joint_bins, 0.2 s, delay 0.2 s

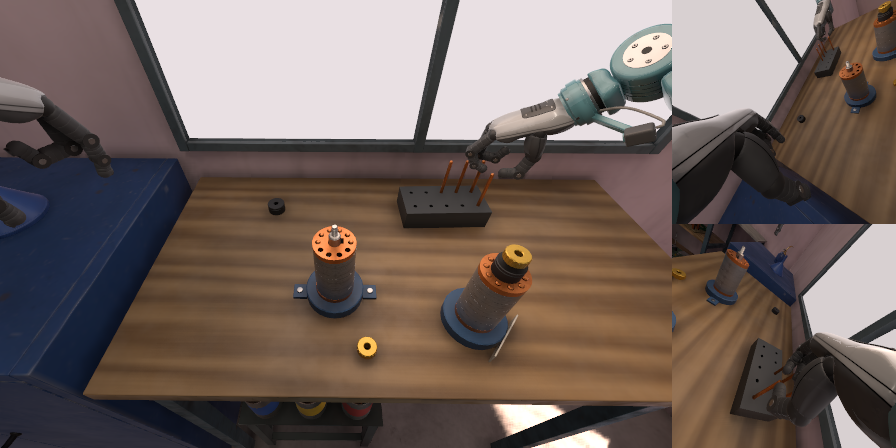R joints 107 48 -92 68 128 -68 -59, 611 -261 958, 3 9 -100, 30 95 9, 8, tips 18 30 106, 18 64 108, 6 44 74. L joints 149 81 -104 127 104 -76 19, 419 289 1078, 0 0 -100, -87 50 0, 48, tips 15 -3 124, 15 -90 125, 6 -44 74. Torso joints 214. Base. Head 1 46. Camera 189 1 1268, 69 1 -72, 2 -100 0

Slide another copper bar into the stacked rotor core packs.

128 129 127 131 126 131 131 20 128 128 128 128 128 128 128 128 128 128 128 128 128 128 128 128 129 128 128 128 128 128 128 128 128 128 128 128 128 128 128 128
